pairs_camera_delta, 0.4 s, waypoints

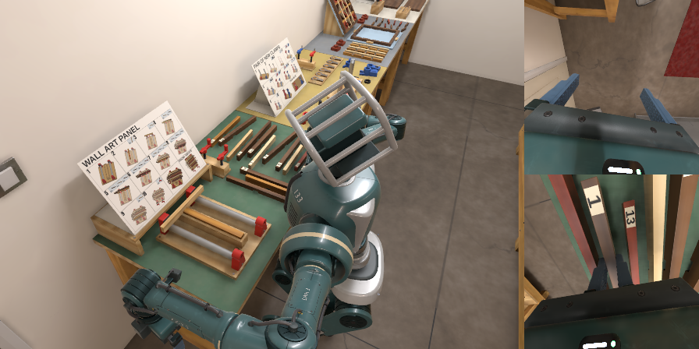R 225 -79 1583, -1 73 68, -88 -33 34, 17. L -232 373 815, -1 73 68, 78 43 -45, 110. Base. Camera 1059, 1 -73 -68

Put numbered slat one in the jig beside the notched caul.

R: position x=-104 y=-2 z=-104 rotation rx=+0.1 ry=+0.1 rz=-0.2 grip=-17 | L: position x=+0 y=+0 z=+0 | base forward=+0 left=+0 turn_left=+0.0
